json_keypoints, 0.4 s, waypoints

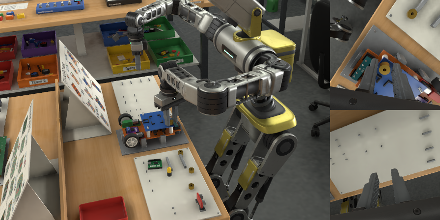R 378 -342 151, 0 0 -100, -19 -98 0, 23. L 362 43 89, 0 0 -100, 95 32 0, 25. Base. Camera 769 1293 948, -25 -81 -53, -95 32 -5
{"right": {"points": [377.5, -341.9, 271.2, 381.8, -321.2, 151.2, 373.9, -363.3, 151.3]}, "left": {"points": [362.7, 42.9, 209.2, 383.7, 50.1, 89.1, 340.9, 35.5, 89.3]}, "base": [0.0, 0.0, 0.000]}

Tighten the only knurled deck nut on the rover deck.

{"right": {"points": [377.5, -341.9, 271.2, 381.8, -321.2, 151.1, 373.9, -363.3, 151.2]}, "left": {"points": [362.9, 41.4, 209.1, 372.3, 61.6, 89.1, 353.1, 20.7, 89.2]}, "base": [-0.1, -0.1, -0.001]}
